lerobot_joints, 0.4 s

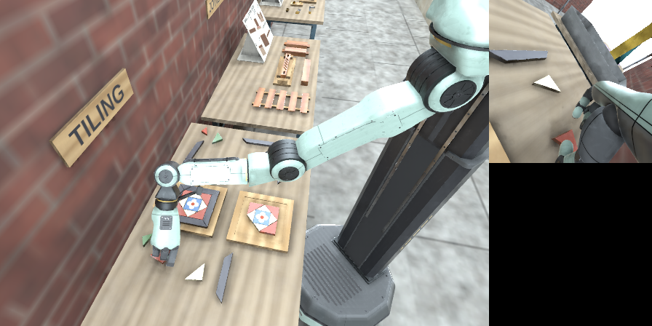R joints 27 47 43 38 -82 -102, 751 -203 40, 22 -9 -97, 38 92 0, 28, tips 22 24 129, 22 89 130, 8 52 89, -13 48 80. Torso joints 664. Base. Camera 743 267 894, -34 -59 -74, -87 50 0
{"j1.pos": 27.1, "j2.pos": 46.8, "j3.pos": 42.9, "j4.pos": 38.4, "j5.pos": -81.6, "j6.pos": -102.5, "grip.pos": 24, "thumb_x.pos": 22.4, "thumb_y.pos": 23.6, "thumb_z.pos": 128.5, "index_x.pos": 22.4, "index_y.pos": 89.4, "index_z.pos": 129.9, "middle_x.pos": 8.2, "middle_y.pos": 52.3, "middle_z.pos": 89.3, "ring_x.pos": -13.2, "ring_y.pos": 48.4, "ring_z.pos": 79.9, "t1.pos": 664.4, "forward.pos": 0.0, "left.pos": 0.0, "turn_left.pos": 0.0}

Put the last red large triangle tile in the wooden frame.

{"j1.pos": 27.2, "j2.pos": 46.1, "j3.pos": 44.5, "j4.pos": 38.4, "j5.pos": -82.3, "j6.pos": -102.1, "grip.pos": 25, "thumb_x.pos": 22.3, "thumb_y.pos": 23.8, "thumb_z.pos": 129.0, "index_x.pos": 22.5, "index_y.pos": 89.0, "index_z.pos": 130.4, "middle_x.pos": 8.2, "middle_y.pos": 52.7, "middle_z.pos": 88.8, "ring_x.pos": -13.2, "ring_y.pos": 48.5, "ring_z.pos": 80.0, "t1.pos": 664.4, "forward.pos": 31.2, "left.pos": 0.0, "turn_left.pos": 0.0}
